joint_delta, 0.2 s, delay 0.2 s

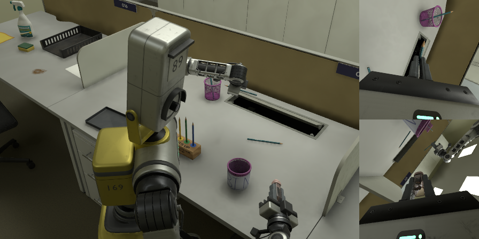R joints 8 6 -7 107 88 -71 -29, 422 -7 173, 21 98 -1, -80 18 58, 21. L joints 91 86 -93 108 47 -98 -6, 389 570 210, 11 68 -73, 39 64 66, 5. Torso joints 366. Base. Camera 102 -787 1053, 2 81 -59, 100 -5 -4

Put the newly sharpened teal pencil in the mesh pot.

R500509491493508511044491 L442542469420287617061495 B500500500
